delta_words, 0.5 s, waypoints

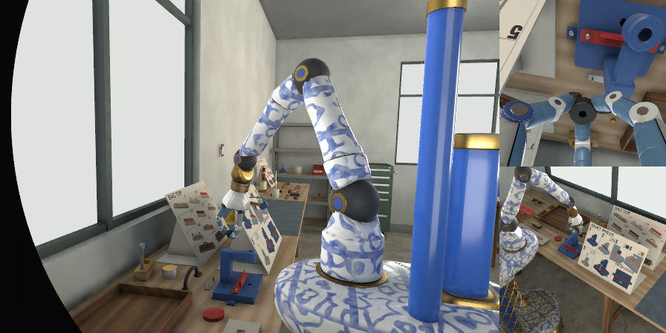R -56 315 1031, -17 98 11, -56 -1 -83, 22, tips 0 -19 146, 16 10 146, -17 10 146. Base. Camera 485, 0 9 100, 100 -2 0

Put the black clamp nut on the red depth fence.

R right 58 down 27 away 11 tipnear 3 ccw 22 tipright 11 close 15t500528483i467479473m535481472 B500500500
